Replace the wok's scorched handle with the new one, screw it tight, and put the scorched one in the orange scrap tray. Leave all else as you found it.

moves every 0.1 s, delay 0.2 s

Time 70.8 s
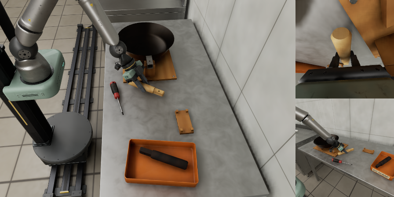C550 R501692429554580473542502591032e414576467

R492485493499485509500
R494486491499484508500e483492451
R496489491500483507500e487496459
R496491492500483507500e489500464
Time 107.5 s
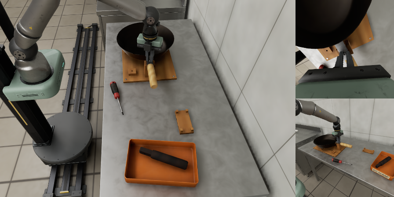C550 R505674458500600500587500451009e422580457

R500500500499557500500e499500512
R500500500499554500500
R500500500500534500500
hold
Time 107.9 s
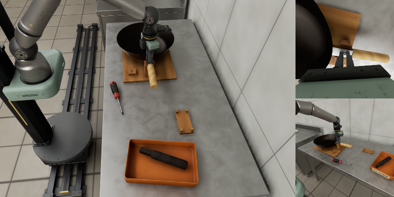C550 R505674458500600500520500402009e422580463

hold
hold
R500500500500500500519
hold
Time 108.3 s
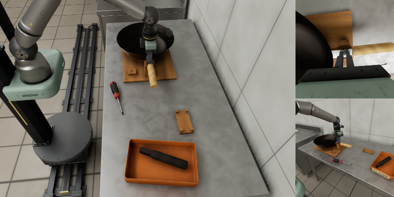C550 R505674458500600500510500401009e422580463

hold
hold
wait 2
R501498500
R502496500
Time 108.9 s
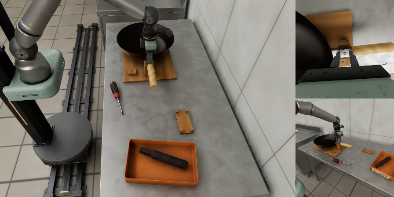C550 R505674458500600500510500401028e422580463

R502496500
R501498500
R501499500
hold
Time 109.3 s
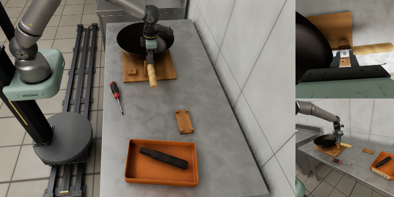C550 R506672458500600500510500401028e422580463

hold
hold
R498488499499495500522
R495477498498486499500
R488481495495469499500
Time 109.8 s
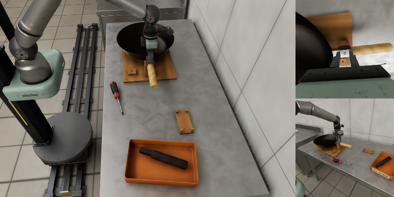C550 R506672458500600500510500401028e422581463

R483492492492453500500
R481498491491446502500
R480500491490444503500
R481501491489445505500
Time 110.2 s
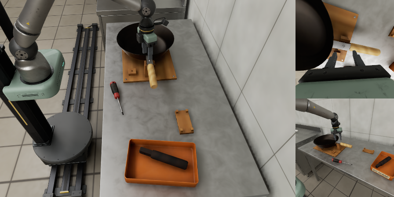C550 R501665456503600493553493415050e415575462

R480500491488446507500
R480501491488446509500
R481501491488446511500
R481501491487447512500
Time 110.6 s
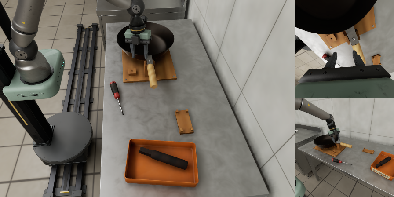C550 R491665451507597478600492497050e404568459

R481502491486448514500
R481503492486448516500
R482504492485449517500
R482505492484450519500e490496495
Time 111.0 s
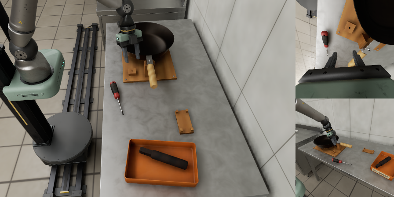C550 R482666447511593466569517570050e398565457

R483506493484450521500
R483508492484452522500
R482508493483452523500
R483509494482453525500
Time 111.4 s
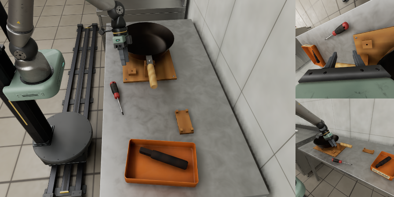C550 R475669444515588454493547588050e394563456

R483510494482454527500
R484511494482456528500
R484511494481457529500
R484511494481458530500
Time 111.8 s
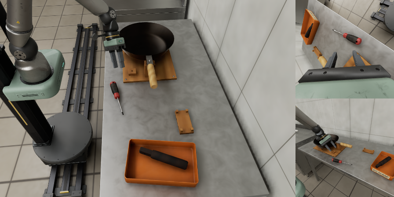C550 R468672441518581445429550550050e393563457

R485510494482462529500
R490511494486473522500
R495513494491484513500
R498510495496493506500
